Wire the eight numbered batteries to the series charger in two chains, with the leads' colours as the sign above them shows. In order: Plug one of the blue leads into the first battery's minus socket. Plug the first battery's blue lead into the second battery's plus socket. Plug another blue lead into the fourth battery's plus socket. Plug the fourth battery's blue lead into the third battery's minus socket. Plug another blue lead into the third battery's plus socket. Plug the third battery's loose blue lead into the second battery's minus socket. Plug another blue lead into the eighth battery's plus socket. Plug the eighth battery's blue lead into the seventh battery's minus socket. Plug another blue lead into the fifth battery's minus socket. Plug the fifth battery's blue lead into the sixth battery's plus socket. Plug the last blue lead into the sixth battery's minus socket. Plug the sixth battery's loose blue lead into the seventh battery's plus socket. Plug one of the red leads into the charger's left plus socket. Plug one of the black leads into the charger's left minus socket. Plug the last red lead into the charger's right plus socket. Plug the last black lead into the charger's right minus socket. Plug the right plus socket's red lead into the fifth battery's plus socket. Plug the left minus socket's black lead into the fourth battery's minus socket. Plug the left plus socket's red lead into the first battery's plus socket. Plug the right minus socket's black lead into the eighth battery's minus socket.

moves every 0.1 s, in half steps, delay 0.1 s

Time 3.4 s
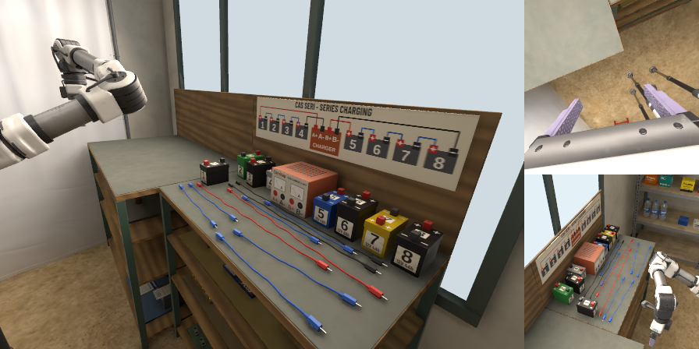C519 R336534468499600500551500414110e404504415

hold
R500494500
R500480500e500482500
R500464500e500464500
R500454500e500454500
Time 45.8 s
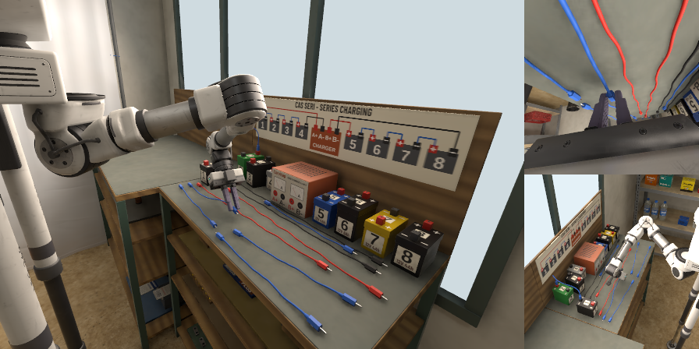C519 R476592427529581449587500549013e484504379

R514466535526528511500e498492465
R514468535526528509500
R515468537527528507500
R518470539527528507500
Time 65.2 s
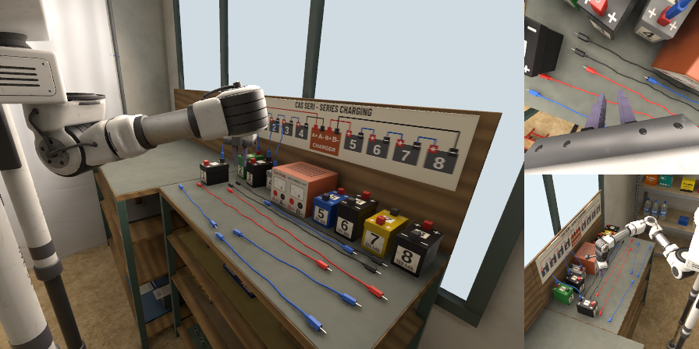C519 R476568466500600504598500481021e486509373

R472518448471474502500
R472518448471474500500
R470520448471474500500
R470520448473476500500
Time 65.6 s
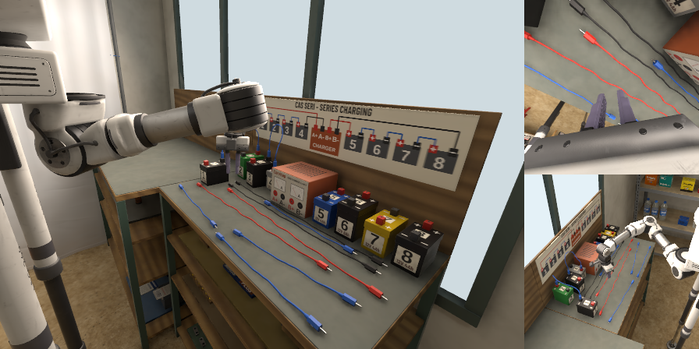C519 R470572455500599484600500499021e485507375

R472522448472474498500
R472520448472474496500e495486520
R473522450471474494500
R473522450473474493500
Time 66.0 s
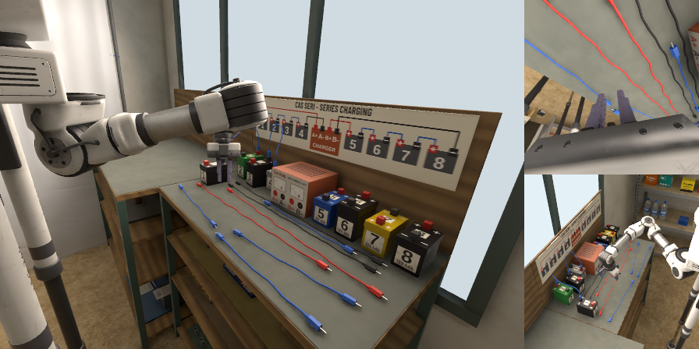C519 R464576444506594465598500518021e485506378

R475522449473474493500
R475524449474474491500
R477526448474474489500
R479526450476476488500
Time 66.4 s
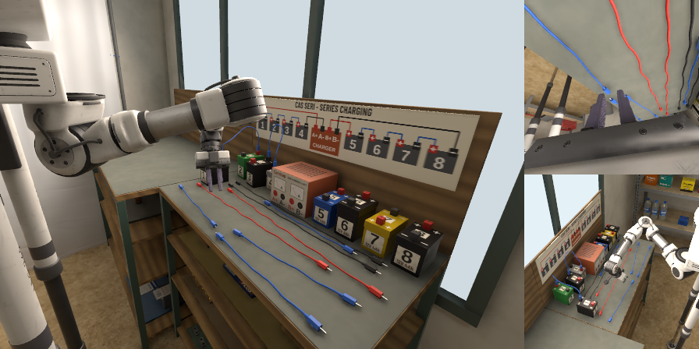C519 R459581433519585451593500536021e484505383

R484528453476476488500e493494540
R491526461480480489500e487482541
R494520473485486492500e487478535
R497510484493492496500e491486519
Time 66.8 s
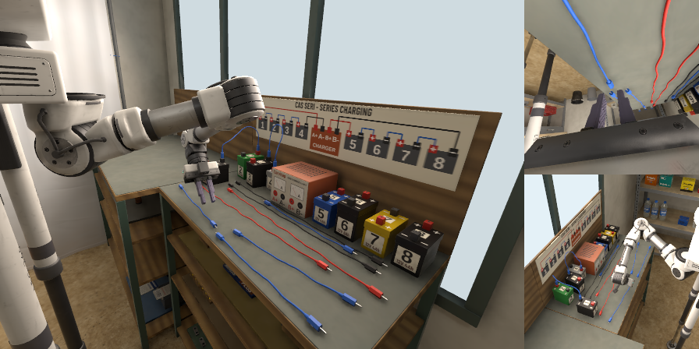C519 R455587424535573442586500551021e483504391

R500504494e496492507
hold
hold
hold
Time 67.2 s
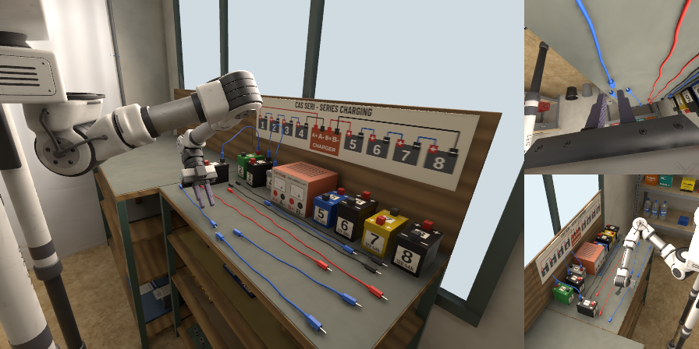C519 R455588422539571441584500555021e482502394

R507514490
R516528477500498500500
R523542466
R523544464499498502500
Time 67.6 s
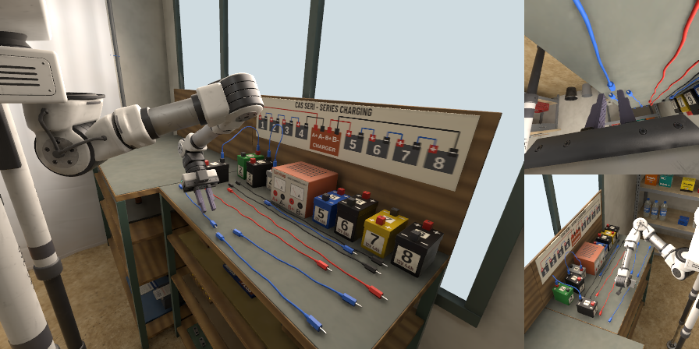C519 R457592419539571441583500555021e482504392

R518536470
R513524480
hold
hold
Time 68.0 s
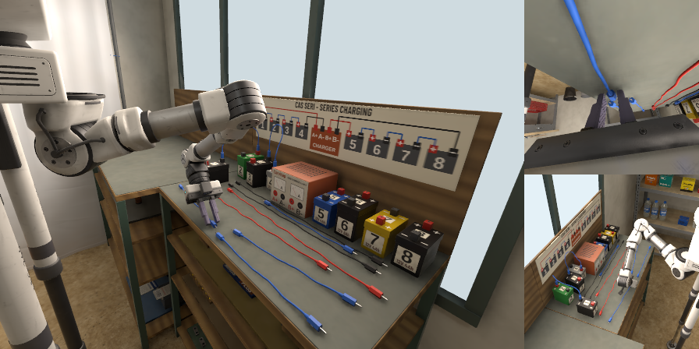C519 R461599413539571441583501556021e484507388

R500500500500500500479
hold
R500502500
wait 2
R499502498500500500500
